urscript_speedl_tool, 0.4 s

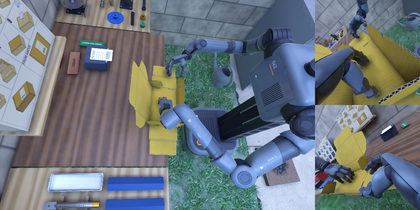R 243 822 549, -5 25 -97, -100 -1 5, 52, tips 16 13 124, 27 81 125, 6 81 125, -16 81 121. L 180 858 323, 0 100 2, -4 2 -100, 80, tips 17 1 123, 28 -95 125, 6 -95 124, -17 -95 121. Base. Camera 1636, 15 91 38, 99 -16 0

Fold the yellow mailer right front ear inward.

speedl(in_tool([-0.020, -0.204, -0.081, 0.00, 0.01, 0.00]), a=5) # right
rq_move(118) # right
set_thumb([0.000, 0.000, 0.000]) # right
set_index([0.000, 0.000, 0.000]) # right
set_middle([0.000, 0.000, 0.000]) # right
set_ring([0.000, 0.000, 0.000]) # right
speedl(in_tool([0.000, 0.000, 0.000, 0.00, 0.00, 0.00]), a=5) # left
rq_move(83) # left
set_thumb([0.000, 0.000, 0.000]) # left
set_index([0.000, 0.000, 0.000]) # left
set_middle([0.000, -0.003, 0.000]) # left
set_ring([0.000, 0.000, 0.000]) # left
set_base([0.000, 0.000, 0.000])
